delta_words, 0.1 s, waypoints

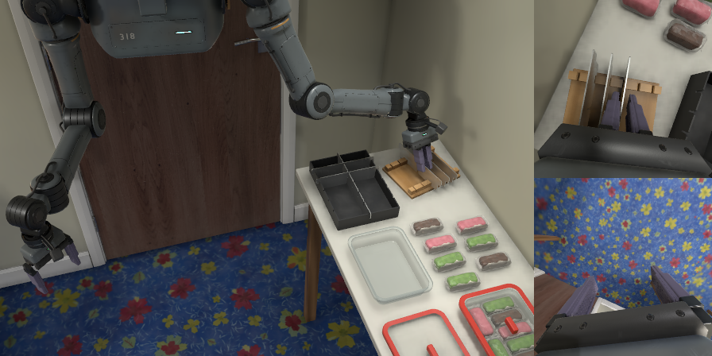R -525 1279 968, 12 99 -6, -59 2 -80, 94. L 461 1369 1432, 22 90 -38, -87 0 -49, 16. Base. Camera 1429, -1 70 71, 100 1 0

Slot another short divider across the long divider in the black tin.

R right 0 L right 1 down 4 near 1 tipaway 0 close 16 B500500499
